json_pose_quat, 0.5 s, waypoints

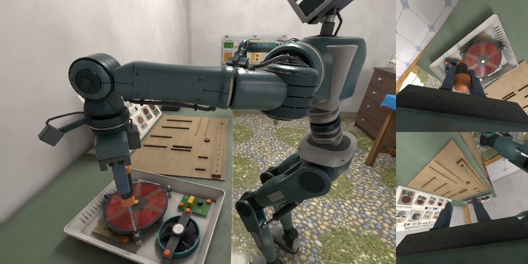R 444 -56 1023, -11 71 -70, -99 -15 -1, 46. L 150 738 1000, 0 0 -100, 90 -44 0, 29. Base. Camera -173 859 1275, 61 -64 -47, -73 -68 -1
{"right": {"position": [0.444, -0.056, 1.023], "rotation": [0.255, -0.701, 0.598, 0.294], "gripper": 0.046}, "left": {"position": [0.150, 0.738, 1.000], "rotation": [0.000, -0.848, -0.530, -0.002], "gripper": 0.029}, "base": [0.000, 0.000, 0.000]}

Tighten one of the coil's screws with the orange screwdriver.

{"right": {"position": [0.444, -0.056, 1.022]}, "left": {"position": [0.149, 0.739, 1.000], "rotation": [0.001, -0.433, -0.902, 0.001], "gripper": 0.016}}
